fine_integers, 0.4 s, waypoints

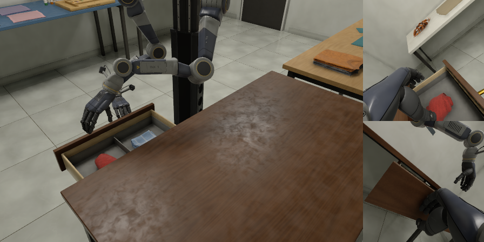R 347 -112 33, 36 47 -81, 48 65 59, 17, tips 15 28 124, 21 61 124, 4 59 123, -12 66 122, -27 68 109. L 595 -62 206, 8 -3 -100, -93 37 -9, 85, tips 15 3 124, 21 -96 125, 4 -97 126, -12 -97 122, -28 -98 105. Base. Camera 1222 591 835, -73 -35 -59, -42 91 -1
34738,-11154,3342,8890,26670,8701,1684,1512,2818,12411,2095,6073,12410,392,5932,12291,-1229,6559,12202,-2747,6754,10904,59468,-6163,20628,-17341,25513,-1071,8463,1454,307,12406,2126,-9630,12549,417,-9682,12570,-1234,-9698,12179,-2813,-9768,10549,0,0,0

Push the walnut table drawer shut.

38138,-2068,3174,8838,26764,8640,2619,1530,2874,12426,2089,6954,12579,401,7076,12725,-1227,6565,12199,-2822,6783,10941,59593,-5972,20572,-17356,25530,-1093,8456,1478,367,12424,2114,-9575,12554,396,-9678,12585,-1289,-9722,12177,-2723,-9702,10639,5,10,-1
